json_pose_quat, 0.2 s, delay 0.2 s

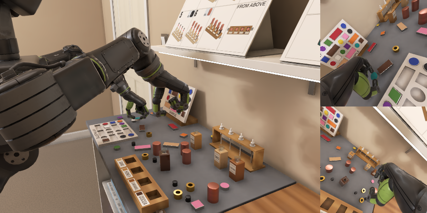R 411 -309 212, 0 1 -100, 100 2 0, 18, tips 17 24 106, 17 70 108, 6 43 74, -10 40 66, -21 39 60. L 467 161 32, -5 -2 -100, -89 45 4, 11, tips 18 -28 107, 18 -64 108, 6 -45 63, -10 -43 56, -22 -41 51. Base. Camera 126 -876 448, 38 87 -31, 91 -42 -4
{"right": {"position": [0.411, -0.309, 0.212], "rotation": [0.001, -0.701, -0.713, -0.004], "gripper": 0.018, "thumb": [0.017, 0.024, 0.106], "index": [0.017, 0.070, 0.108], "middle": [0.006, 0.043, 0.074], "ring": [-0.010, 0.040, 0.066], "little": [-0.021, 0.039, 0.060]}, "left": {"position": [0.467, 0.161, 0.032], "rotation": [0.025, 0.526, -0.850, -0.005], "gripper": 0.011, "thumb": [0.018, -0.028, 0.107], "index": [0.018, -0.064, 0.108], "middle": [0.006, -0.045, 0.063], "ring": [-0.010, -0.043, 0.056], "little": [-0.022, -0.041, 0.051]}, "base": [0.000, 0.000, 0.000]}

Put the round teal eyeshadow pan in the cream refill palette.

{"right": {"index": [0.017, 0.070, 0.107], "little": [-0.022, 0.040, 0.059]}, "left": {"position": [0.392, 0.132, 0.032], "rotation": [0.059, 0.407, -0.911, -0.024], "gripper": 0.000, "thumb": [0.018, -0.033, 0.104], "index": [0.019, -0.058, 0.105], "middle": [0.006, -0.044, 0.063], "ring": [-0.010, -0.044, 0.056], "little": [-0.021, -0.041, 0.052]}}
